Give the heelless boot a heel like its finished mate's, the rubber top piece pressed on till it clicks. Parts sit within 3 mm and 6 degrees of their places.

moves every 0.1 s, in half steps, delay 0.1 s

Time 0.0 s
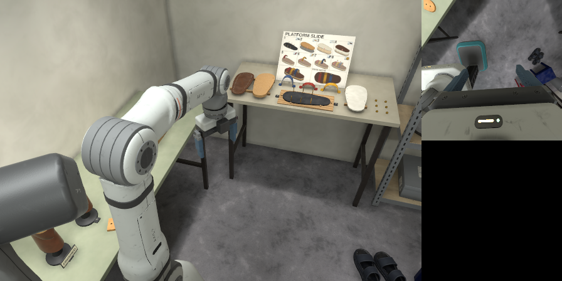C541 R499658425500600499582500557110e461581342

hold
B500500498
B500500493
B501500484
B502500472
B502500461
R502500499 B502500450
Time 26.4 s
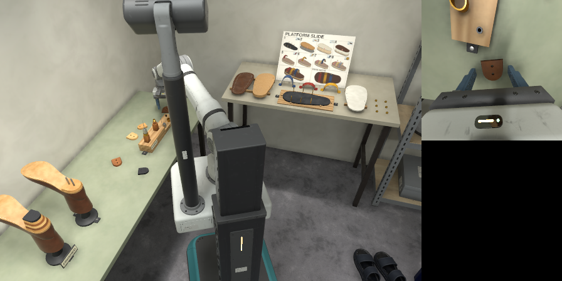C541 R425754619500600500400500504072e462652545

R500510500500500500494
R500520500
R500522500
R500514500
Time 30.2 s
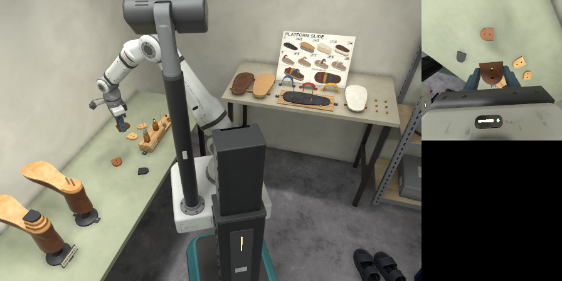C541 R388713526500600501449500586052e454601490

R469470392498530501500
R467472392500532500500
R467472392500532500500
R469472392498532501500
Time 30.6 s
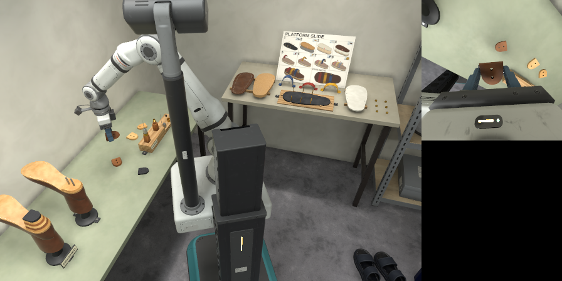C541 R382708504500600501469499595052e455597479

R469470392498530501500
R469472392497530499500
R467472392497530499500
R467474392498532501500
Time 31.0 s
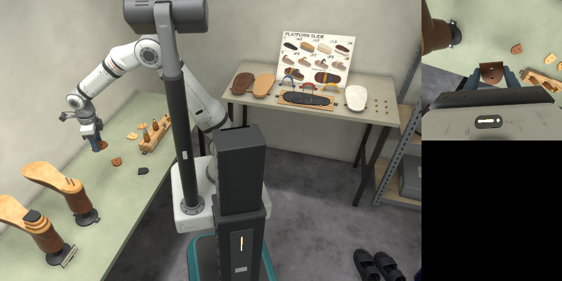C541 R376702482500600500489500599052e455595469

R469474392498532501500
R468474390500532500500
R469476392500530500500
R468478394498530501500
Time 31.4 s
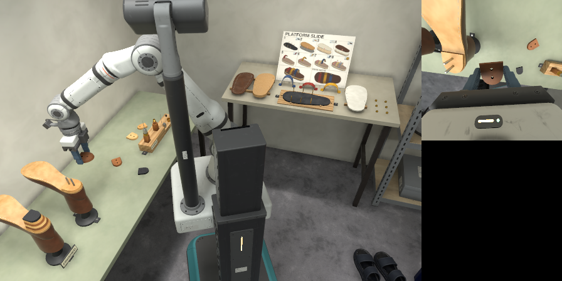C541 R370697460500600501511499599052e453596460

R469482398498530501500
R474488415498524501500
R483498436499518498500
R489504463498510501500
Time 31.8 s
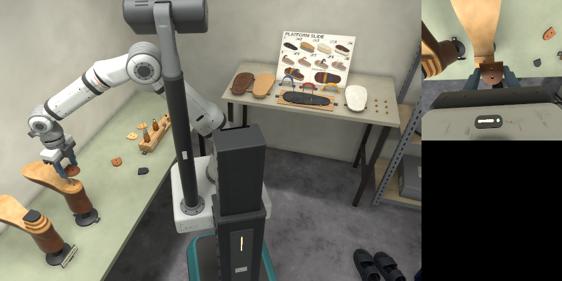C541 R364694441500600501529499596052e450598452

R494508481498506501500
hold
hold
hold
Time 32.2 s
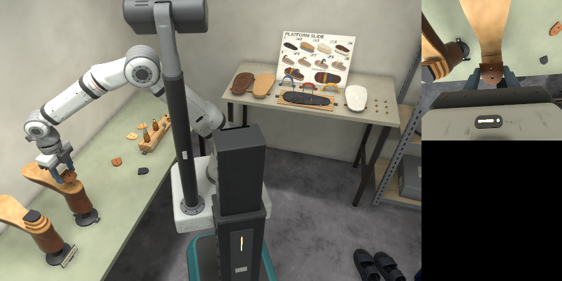C541 R363695437500600500533500594052e448600450

hold
R500504500
R500508500
R500512500
R498512501
R498512501
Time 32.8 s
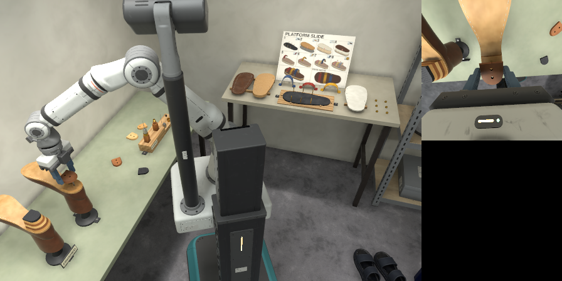C541 R363696438500600500533500594052e447600450

R500512500
R502512499
R502512499
R502512499
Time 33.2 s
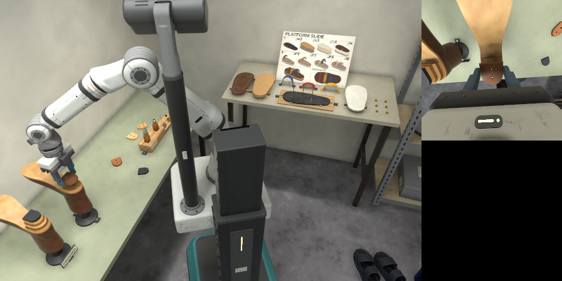C541 R363699438500600500533500594052e447600450

R502512499
R502512499
R502514499
R502514499
